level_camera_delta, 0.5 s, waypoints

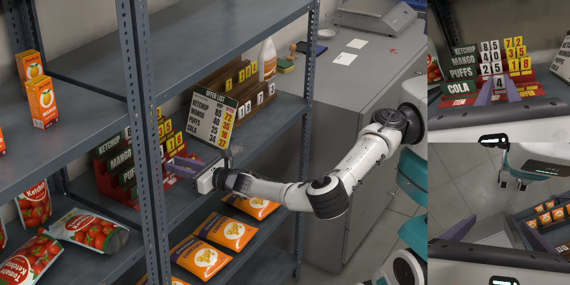R 713 694 1754, 0 100 0, -93 0 -37, 128. L -147 987 1458, -81 8 58, 58 0 82, 31. Base. Camera 1040, -1 53 85, 100 3 0

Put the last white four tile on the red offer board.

R500500500 L500501499500500500515 B500500500
